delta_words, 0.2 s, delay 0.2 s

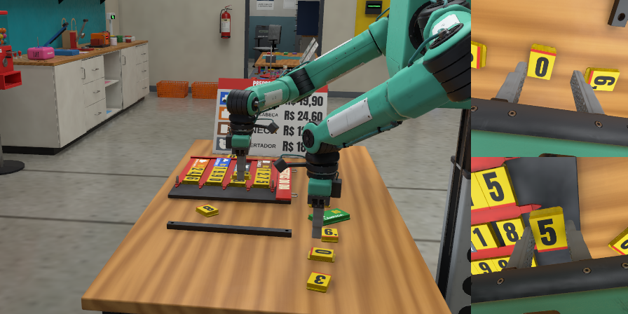R 24 469 1448, 1 100 1, -10 1 -99, 39. L 192 474 1083, 0 100 0, 21 0 98, 58. Base. Camera 1403, 0 28 96, 100 -1 0

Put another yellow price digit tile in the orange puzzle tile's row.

R left 19 down 4 near 7 tipleft 1 close 10 L right 10 down 1 near 13 tipaway 0 B500500500
